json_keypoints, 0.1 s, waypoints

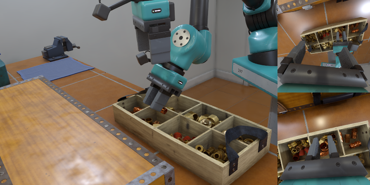R 672 202 106, 61 12 -79, 32 -94 11, 23. L 690 306 287, 0 0 -100, 0 -100 0, 94. Camera 835 828 440, -18 -89 -42, -97 24 -10
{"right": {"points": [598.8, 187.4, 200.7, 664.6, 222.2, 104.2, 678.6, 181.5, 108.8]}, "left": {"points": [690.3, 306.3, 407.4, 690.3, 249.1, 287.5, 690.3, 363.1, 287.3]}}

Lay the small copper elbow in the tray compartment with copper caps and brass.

{"right": {"points": [587.9, 184.7, 160.7, 657.4, 209.0, 65.4, 664.0, 189.8, 67.5]}}
